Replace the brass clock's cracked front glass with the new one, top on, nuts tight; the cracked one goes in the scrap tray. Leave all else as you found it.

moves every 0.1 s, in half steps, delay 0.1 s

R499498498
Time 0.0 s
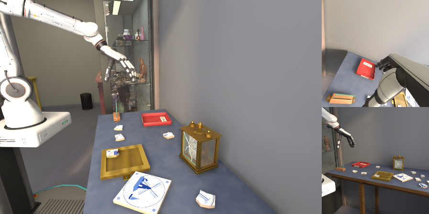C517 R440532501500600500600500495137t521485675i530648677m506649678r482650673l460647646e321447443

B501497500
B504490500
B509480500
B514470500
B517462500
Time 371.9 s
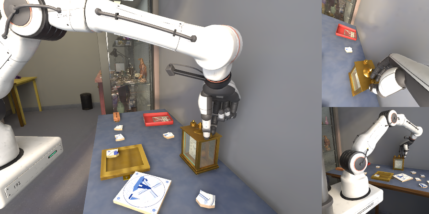C517 R539559377499600500546500589017t522547678i534584678m509585679r486557594l470556584e428477359

R497498499499514498500t500503499i499499499m500498499
R497498499500526500500t500507499i499498499m500495499r500500498l500500499
R497498499500540500500t501510498i499497499m499494498r500500496l500500496
R497498499499552498500t501512497i499495498m499493497r500500496l501500496
R497498499499560498500r500500496l501501496
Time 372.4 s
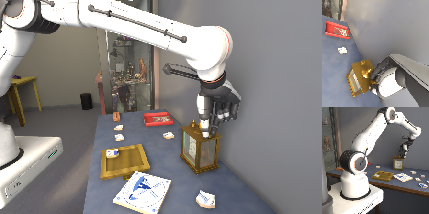C517 R539559377499600500562500578015t521547677i534581678m509584679r486557592l470556583e423472360

R497498499497564499500i499495498r500500496l501501496
R497498499497558499500r500500496
R497498499497552499500r499501496l500501497
R497498499497548499500r499501496l500501497
R497498499497544499500
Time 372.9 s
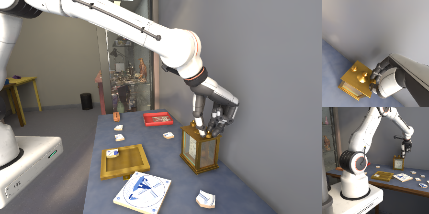C517 R539559377499600501596500530013t521549677i534581678m509584678r486557585l470557577e411461366

R497498499497542499500t501509497r500501496l500501497
R497498499497542499500
R497498499498542501500
R497498499498540501500r500502498l500501499
R497498499498542501500
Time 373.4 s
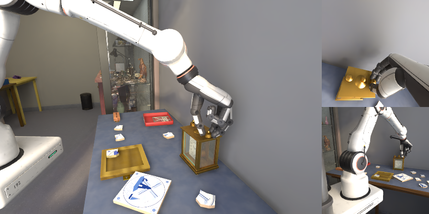C517 R539559378500600501600500494013t522548676i534581678m509584678r486558581l469559573e408460370

R497498499498546501500
R497498499497548499500r499502499
R499498498497540499500
R499498498498530501500
R497498499498518501500
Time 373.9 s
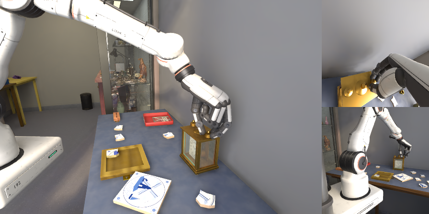C517 R539559378501600501589500455013t522548676i534581678m509584678r486561579l469560573e410461374

R497498499498506501500
hold
hold
R497496499500498500500t500506499i499497499m500497499
R497496499500496500500t500501500i500499500m500499500
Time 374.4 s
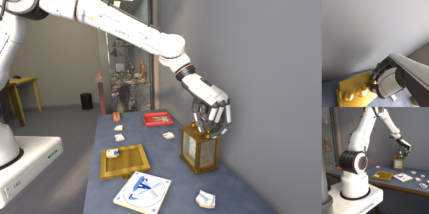C517 R539559378500600500585500448013t522548676i534581678m509584678r485561579l469560573e411462376

R497496499500486500500t500499500i500501500m500501500
R497496497500474500500t500498500i500502500m500501500
R497496497500460500500t500498500i500502500m500502500
R496496499502450499500t500497500i500502500m500503500
R497498499502452499500t500497500i500507500m500505500r500499502l500499502
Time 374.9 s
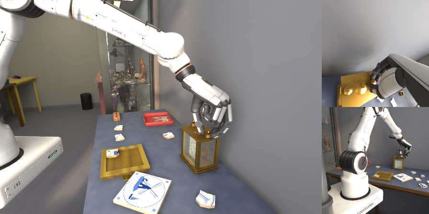C517 R539559377500600499594500465018t522545677i534583678m509586679r485561579l469560573e409461374

R497498499502456499500t500498500r500497509l501497507
R497496497502456499500i499505500r500498506l501498505
R499496496504458499500m500500499r501496506l501498507
R499496498504458499500r500498505l500500504
R499498498502460499500r500498505
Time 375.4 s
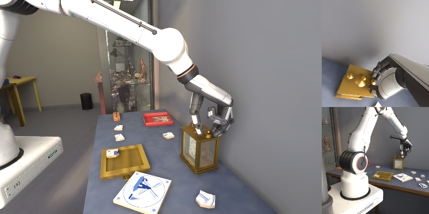C517 R539559377500600499599500512026t522543677i533590678m509590678r486557588l469556580e409460368

R497496499502456499500l501500502
R497498499503452501500r500501502l501499503
R500496500504448501500r500501502l501499502
R500498500504442501500r500501502
R499498498504436499500
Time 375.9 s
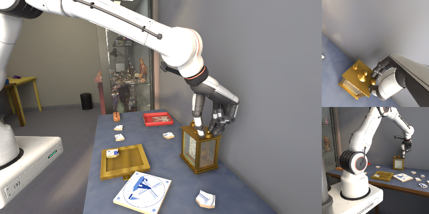C517 R539559377500600499587501549026t522543677i533590678m509590678r486557593l470556584e414464364

R497498499502440499500
R497500499503446501500
R497500499503458501500
R497500499503470501500
R497498499503482501500
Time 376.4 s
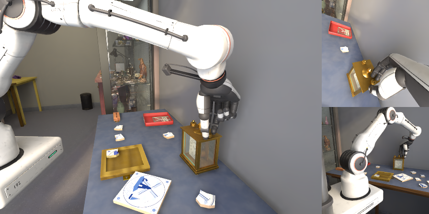C517 R539559377501600499549500587026t522543677i533590678m509590678r486557594l470556584e427475359

hold
R497498499501500502500
hold
R498500501t500503500i500497500m500498500
R498500501500502500500t500505500i500494500m500496500
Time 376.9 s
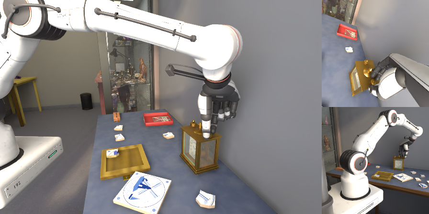C517 R539559377500600500544500590026t522543677i533590678m509590678r486557594l470556584e428477359

R498498501t500505500m500496500
Rt500505500i500494500m500496500
R497498499500502500500t500500499i500494500m500496500
Rt500499500i500494500m500495500
R498498501500502500500t500504499i500499499m500499499
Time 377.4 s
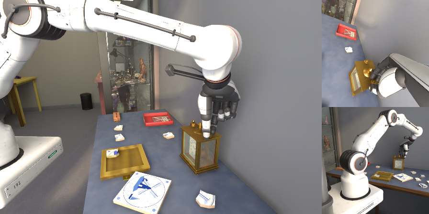C517 R539559377500600500546500589016t522547677i533583679m509585678r486557594l470556584e428476359

R497498499500512500500t500509499i500499499m500499499r500500498l500500499
R497498497500526500500t501513497i499498498m500498498r500500496l501500496
R497498499499540498500t501512497i499496499m500496499r500500496
R498498501499550498500i499494498m500494498r500500496l501501496
R498498501499560498500r500500496l501501496
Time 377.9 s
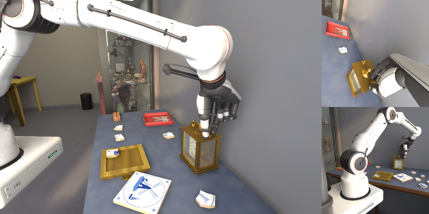C517 R539559377499600500561500579014t521549677i534582678m509585678r486557590l470556581e423472360

R498498501497564499500r500501496
R498498501497560499500r500501496l500501497
R498500501497552499500t502510497r500501496l500501497
R497500499497548499500
R497498499497546499500r499501496l500501497
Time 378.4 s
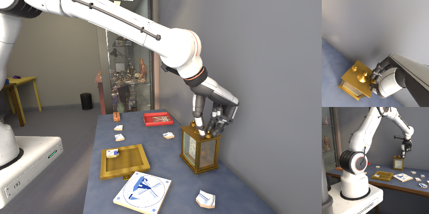C517 R539559377499600501594500535013t521549677i534581678m509585678r486557584l470558576e412462365

R497498499497542499500
R497500499497540499500
R497500499498540501500r500502499l500501499
R497498499498542501500
R499498498498542501500
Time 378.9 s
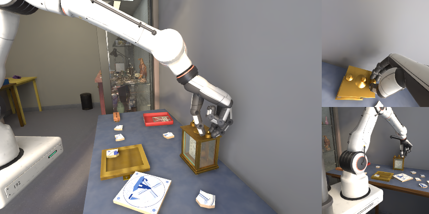C517 R539559377500600501600500491013t522549676i534582678m509585678r486559580l469559573e408460371

R497498499498544501500r499502499
R497500499497548499500
R499498498497542499500
R499498498498532501500
R499498498498518501500
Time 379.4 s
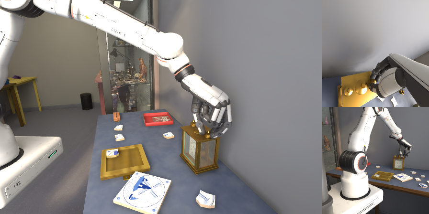C517 R539559377501600501589500455013t522549676i534581678m509585678r485561579l469560573e410461374

hold
Rt501509498i499496499
Rt501510498
Rt501509498
Rt501504499i499498499m500498499
R497498497500498500500t500500499i500501500m500501500
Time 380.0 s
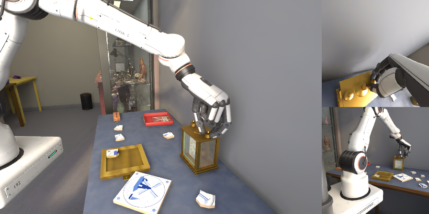C517 R539559378500600500585500448013t522548677i534581678m509584678r485561579l469560573e411462376

R497496497500488500500t500499500
R497496499500476500500t500498500i500502500m500502500
R497496499500464500500t500498500i500502500m500502500
R497496499502452499500t500496500i500505500m500505500r500500501l500500501
R497498497502450499500i500506500m500504500r500499502l500500504
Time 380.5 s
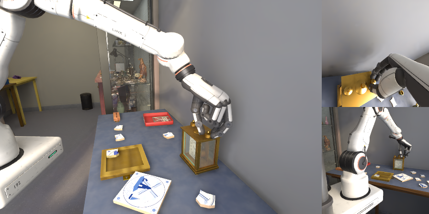C517 R539559378499600499595500468019t522546677i534584678m509587678r485561579l469560573e409460373

R497498497502456499500t500498500m500502500r500497509l501497507
R497496499502458499500r500498506l502495506
R497496499502458499500r501496506l501497506
R499496498504458499500r501498505l501498504
R499496498504458499500l501500503
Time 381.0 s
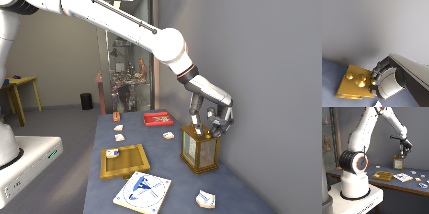C517 R538559377499600499600501506026t522543677i534590678m509590678r486558587l469555580e409460369

R499496498504458499500r500500503l501500503
R499496498502454499500r499501502
R500496500502450499500r499501502
R498498501504444499500
R498498501504438499500
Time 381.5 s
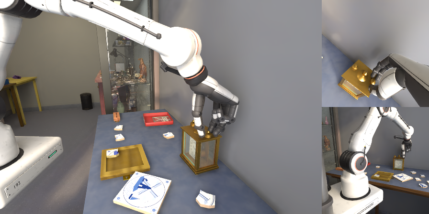C517 R539559377500600499589501547026t522543677i534590678m509590678r486557593l470555585e414463365

R499496498504440501500r500500501
R499498498503446501500
R499500498503456501500
R498500501503466501500
R497500499503480501500
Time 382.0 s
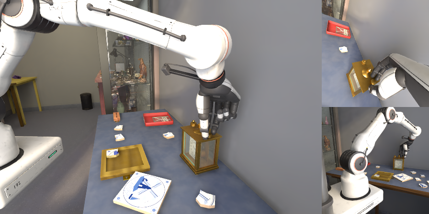C517 R539559377500600499554500584026t522543677i534590678m509590678r486557594l470555585e425473360

Ri499500500
hold
R498498501
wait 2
Rt499504500i500496500m500496500
Rt499505500i500495500m500495500
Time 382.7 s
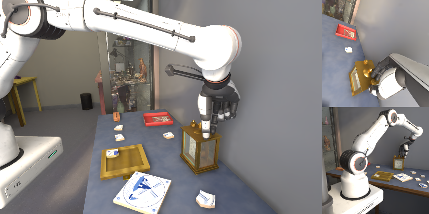C517 R539559377500600501546500589026t522543677i533590678m509590678r486557594l470555585e428476359

R497498499500502500500t500505500i500495500m500494500
Rt500505500i500494500m500494500
Rt500500499i500495500m500499500
R498498501500504500500i500494500m500500499
R497500499500514500500t500505499i500499499m500496498
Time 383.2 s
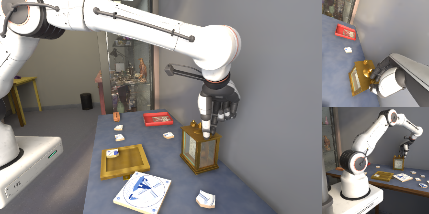C517 R539559377500600501547500588016t521547677i533583679m509585679r486557594l470555585e427476359

R497498499499526498500t501510498i500498498m500494498r500501497l500501497
R497498499497542499500t501511498r500500496l501500496
R497498499498552501500t501511497i499497499m499494498r500500496l501501496
R498498501499560498500t501511497i499496499m499493497r500500496l501501496
R498498501499564498500i499495499r500500496l501501496
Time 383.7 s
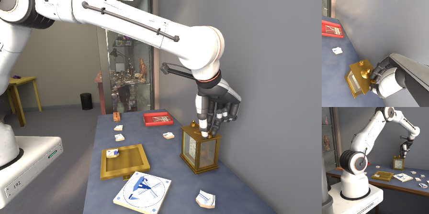C517 R539559377499600500575501566014t521549677i534582678m509585679r486557590l470556581e418466362

R498498501497558499500r500501496
R498500501497550499500r500501496l500501497
R497498499497546499500r500501496l500501497
R497498499497544499500
R497500499497542499500r500501497l500501497
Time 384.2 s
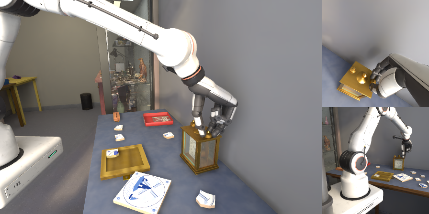C517 R539559377499600501597501525013t521549677i534582678m509584678r486558584l470558576e411461366

R497498499497542499500
R497498499498542501500r499502498l500501498
R497500499498544501500
R497500499497542499500
R497498499497546499500r500502499
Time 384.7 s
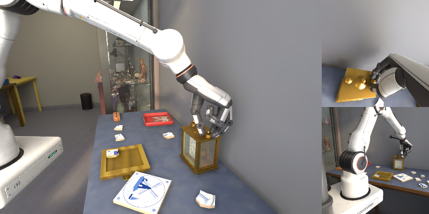C517 R539559377500600501598500481013t521549676i534582678m509584678r486559580l469559573e408460372

R497498499498548501500
R499498498498542501500
R499498498498530501500
R499498498498518501500
hold
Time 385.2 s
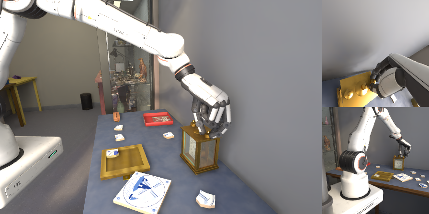C517 R539559377500600501586500449013t521549676i534582678m509584678r486561580l469559572e411461375

hold
Rt501508498m500495499
R497498497500494500500t500503499i499498499m500498499
R497496497500484500500t500499500i500501500m500501500
R497496497500474500500t500499500i500501500
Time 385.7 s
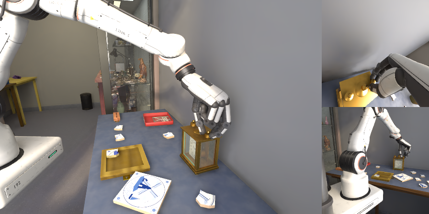C517 R539559377500600500585500448013t522548677i534582678m509584679r486561580l469559572e411462376

R497498499500460500500t500498500i500502500m500502500
R497498499502450499500t499498500i500502500m500502500
R497498497502450499500t499495500i500506500m500505500r500499501l500499501
R497496497502456499500t500497500i500506500r500499502l501497504
R497496499502458499500t500498500r500497509l501497508
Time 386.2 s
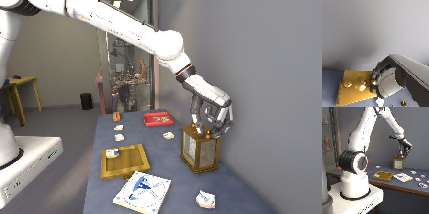C517 R539559377499600499599501486023t521544677i534587678m509589678r486560580l469559573e408460371

R499496498504458499500r500497507l500499506
R499496498504458499500i499500500r500496506l500499503
R499496498504458499500r500498504l501500502
R497496499502456499500r500500503l501500502
R499498498502452499500r500500503l501500502
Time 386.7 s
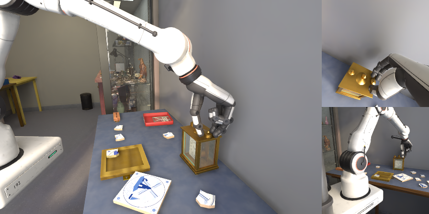C517 R538559377499600499597501525026t521543677i533590678m509590679r486556590l469556580e411461366

R500496500504450499500r500501502l500500503
R499496498504442499500r500501502
R499496498504438499500r500501502l500500502
R499498498504440499500
R499498498503448501500
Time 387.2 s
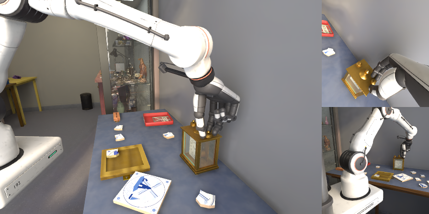C517 R539559377500600499571501571026t521543677i533590678m509590679r486557594l469556584e421469361

R499498498503458501500
R500500500503468501500
R499500498503482501500
hold
R497498499i501500500
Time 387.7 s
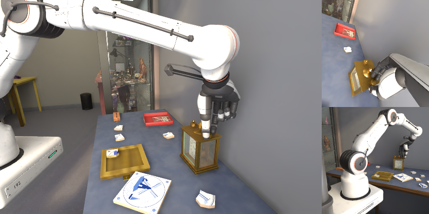C517 R539559377500600500547500588026t521543677i533590678m509590679r486557594l469556584e427476359

hold
Rt500503500i500497500m500496500
Rt500506500i500494500m500494499
R498498501499502498500m500494499
Rt500505500i500494500m500494500
R497498499500502500500t500500499i500494500m500499500
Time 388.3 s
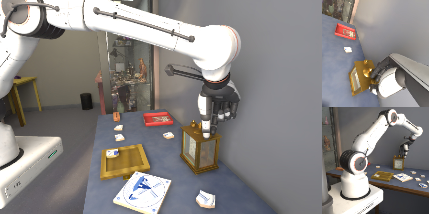C517 R539559377500600500548500588017t521547677i534585678m509585678r486557594l469556584e427476359

R497498499i500494500
R497498499500502500500t500504499i500499499m500497499
R497498499500512500500t501508499i499498499m500495499r500500498l501500499
R497498499500526500500t501509499r500500496l501501496
R497498499500540500500t501509498i499497499m500495498r500500496
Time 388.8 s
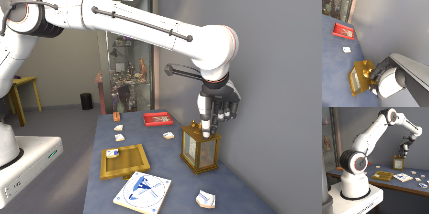C517 R539559377499600500552500586015t521547677i534582678m509584679r486557594l470556584e426475359

R497500499499552498500i499496498m500494497r500500496l501501496
R498500501499558498500t501509497i499495498r500500496l501501497
R496498501497562499500t501511497m499493497r500500496l500501497
R497500499497558499500r499501496l500501497
R497500499497552499500r499501496l500501497
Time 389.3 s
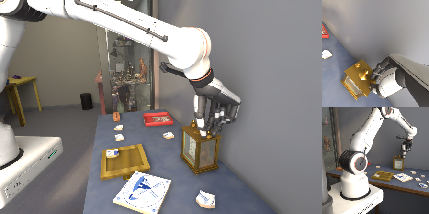C517 R539559377499600501586500552013t521549677i534582678m509584678r486557587l470558578e415464363

R497500499497548499500i499494498r500501496l500501497
R497500499497544499500
R497500499497542499500r500501497l500501497
R497500499497540499500
R497500499498542501500t500509497r499502498
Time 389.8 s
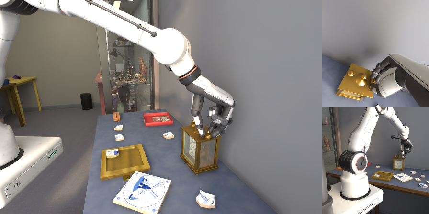C517 R539559377500600501600500509012t522549677i535582678m509584678r486558582l469559574e409460368

R497500499498542501500
R497500499498544501500
R497500499498546501500r500502499
R497500499498548501500
R497500499497544499500
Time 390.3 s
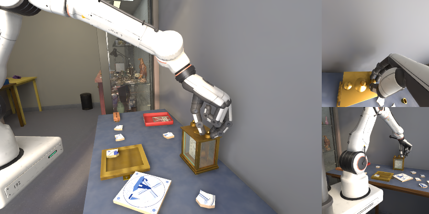C517 R539559377500600501595501469012t521549676i534581678m508584678r486560580l469560572e409460373

R499500498496534499500
R499498498498520501500
R497500497
R497500497
R497500497498500501500
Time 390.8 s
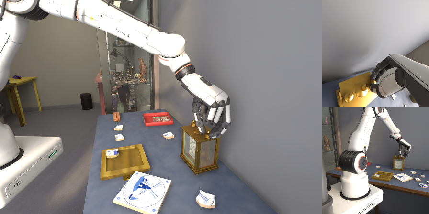C517 R539559377501600501584500445012t521549676i534581678m508583678r486561579l469560572e411462376

hold
hold
R497498497t501507498i499497499m500496498
R497498497500496500500t500502500i500499500m500499500
R497496497500486500500t500499500i500501500m500501500
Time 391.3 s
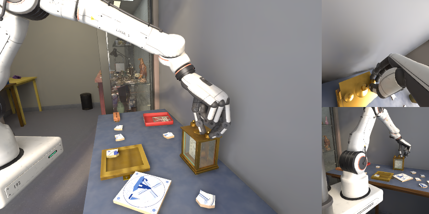C517 R539559377500600500584500446012t521549676i534581678m509583678r486561579l469560572e411462376

R497494497500476500500t500499500i500501500m500502500
R497496497503464501500t500498500i500502500m500502500
R497498499503456501500t499497500i500502500m500503500
R497498499502452499500t500495500i499507500m500505500r500499502l500499502
R497498499502454499500t500497500i499507500r500495505l501496504
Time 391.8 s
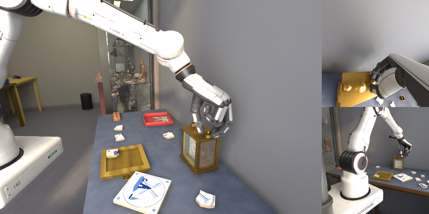C517 R539559377499600499597501478021t521544677i535585678m509587678r486561580l469559572e409460372

R497496497502456499500r500497508l500498506
R497496499504456499500i500501500r500499505l501497505
R499494498504456499500r500500504l501499507
R499496498503458497500r500500503l501499506
R499498498504458499500r500500503
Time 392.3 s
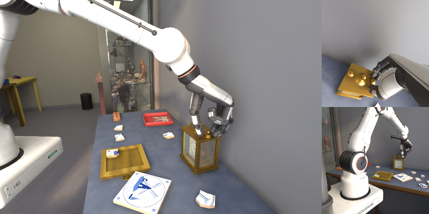C517 R538559377499600499599501514026t521543677i534590678m509590678r486557588l470555581e409460368

R499500498502462499500r500500503
R502500499502468499500r500500503l501500501
R499498498504480499500r500500503
Rr500500503
hold
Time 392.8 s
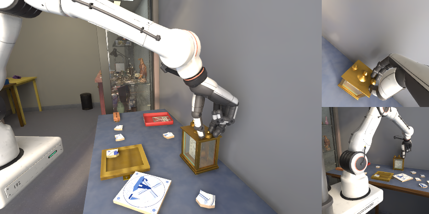C517 R539559377500600500591500541026t521543677i534590678m509590678r486557593l470555584e413463365

hold
Rt500501500i500499500m500499500
Rt500505500i500495500m500494500
R498498501500502500500i500494500
Rt500505500i500494500m500494500
Rt500505500i500494500m500499500
R497498499t500499500i500494500
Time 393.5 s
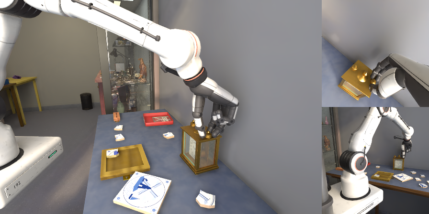C517 R539559377500600500592500540016t521547677i534584678m509585679r486557594l470555584e413463365

Rt500504499i499498499m500497498r500500499
Rt501509497i498496498m500493497r500500497l500501498
R497500499500504500500t501515495i498494497m500491496r500500496l501500496
R497498499500510500500t501513496m500493497r500500496l501501496
R497498499499518498500r500500496l501501496
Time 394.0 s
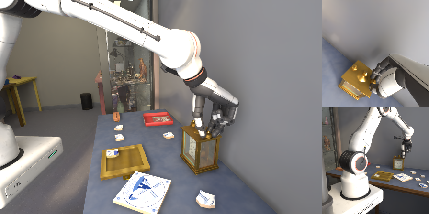C517 R539559377500600501593500538013t521549676i534582678m509584678r486557591l470556582e412462365

R497498499499528498500r499500496l501501496
R497498499498536501500m500493497r499500496l500501497
R497498499498540501500t501513496i499493498m500492497r500501496l500500497
R497498499498542501500t501514496r500501496l500501497
R497498499498542501500r500501496l500501497
